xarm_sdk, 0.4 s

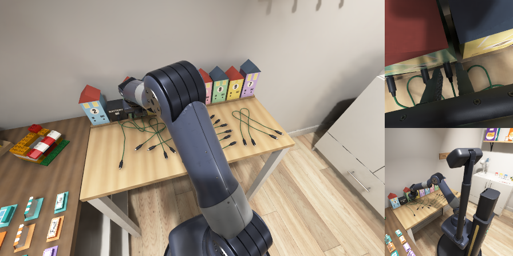R 656 198 49, 44 1 -90, 0 -100 -1, 24. Base. Head -16 48. Camera 17 132 600, 64 -19 -74, -28 -96 0
arm.set_servo_cartesian([656.5, 198.2, 49.0, -179.5, -26.0, -0.5])
arm.set_gripper_position(188)
base.move(0.0, 0.0, 0.0)
head.move(-16.4, 47.8)

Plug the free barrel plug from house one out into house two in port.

arm.set_servo_cartesian([636.4, 202.6, 67.8, -179.5, -25.9, 7.2])
arm.set_gripper_position(232)
base.move(-0.2, 0.0, 0.0)
